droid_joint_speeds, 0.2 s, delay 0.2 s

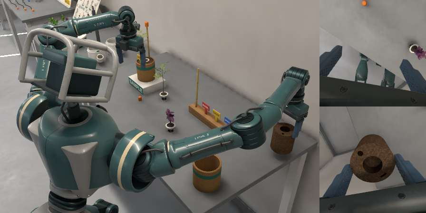R joints 118 52 -120 50 -73 96 -158, 528 -512 936, -1 1 -100, 46 89 0, 79. L joints 135 25 -114 77 -51 97 -134, 479 140 1064, 0 0 -100, 0 -100 0, 110. Torso joints 249. Base. Camera -454 -667 1675, 67 48 -57, 55 -83 -5

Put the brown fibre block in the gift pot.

[0.00, 0.00, 0.00, 0.00, 0.00, 0.00, 0.01, 0.37, 0.00, 0.01, 0.00, 0.00, 0.00, 0.00, -0.01, 0.00, 0.000, -0.023, 0.010, -0.26]
